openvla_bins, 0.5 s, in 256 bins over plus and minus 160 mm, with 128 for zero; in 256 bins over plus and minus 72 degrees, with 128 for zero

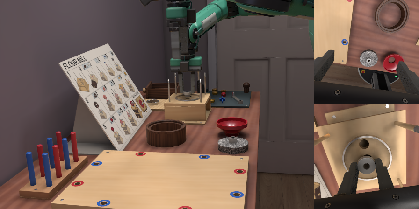R 113 -55 1500, 6 96 26, 97 1 -25, 30. L 65 -148 1119, 6 96 26, 24 -27 93, 110. Base. Camera 1253, -6 -96 -26

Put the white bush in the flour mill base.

130 136 131 128 128 128 0 128 128 128 128 128 128 255 128 128 128
